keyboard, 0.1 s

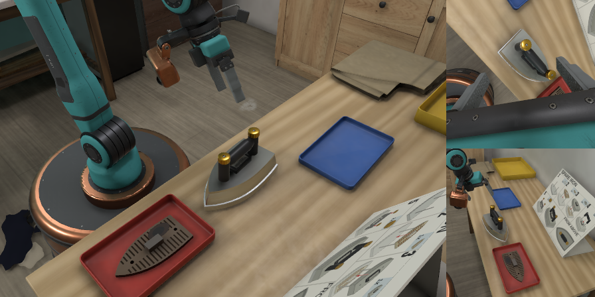R 9 467 698, 37 90 -23, 32 -35 -88, 110. Camera 668, -1 68 74, 100 1 0

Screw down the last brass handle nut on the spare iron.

> a4 r3 w2 k2 q2
